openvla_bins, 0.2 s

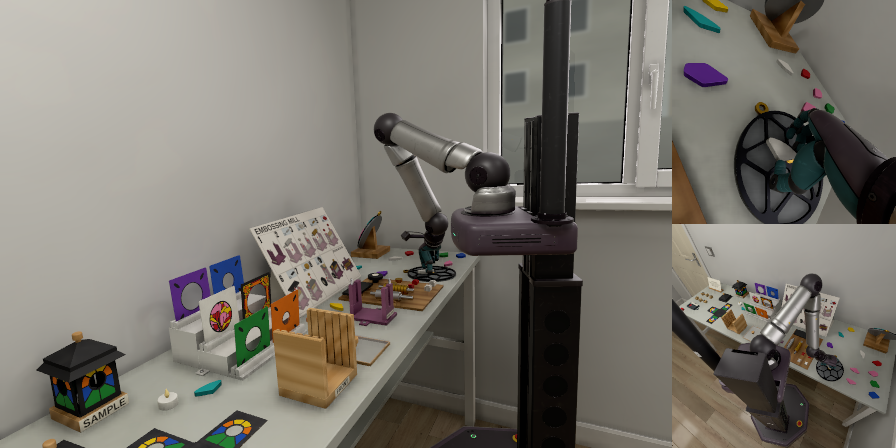R 334 176 1573, 10 97 23, -5 -22 97, 23, tips 17 21 106, 16 73 108, 6 44 74, -10 40 66, -21 39 59. Base. Camera 485, -6 -98 -18

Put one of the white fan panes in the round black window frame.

128 129 128 128 128 128 61 128 128 128 128 128 128 128 128 128 128 128 128 128 128 128 128 128 128
